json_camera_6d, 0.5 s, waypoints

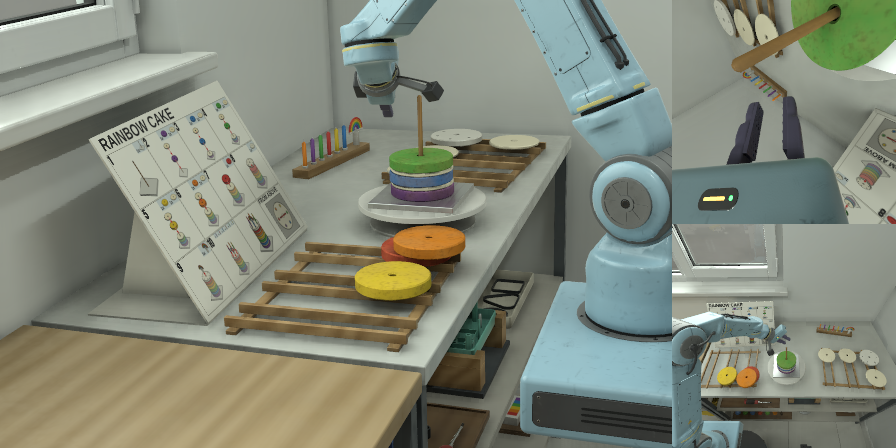R 89 -198 1734, 19 42 89, -11 91 -40, 24. Base. Camera 570, -5 -95 -31
{"arm": {"position": [0.089, -0.198, 1.734], "rotation": [0.975, 0.021, -0.223, -0.112, 0.909, -0.402], "gripper": 0.024}, "base": [0.000, 0.000, 0.000]}

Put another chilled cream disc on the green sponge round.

{"arm": {"position": [0.119, -0.228, 1.818], "rotation": [0.994, 0.008, 0.112, 0.046, 0.882, -0.469], "gripper": 0.024}, "base": [0.000, 0.001, 0.000]}
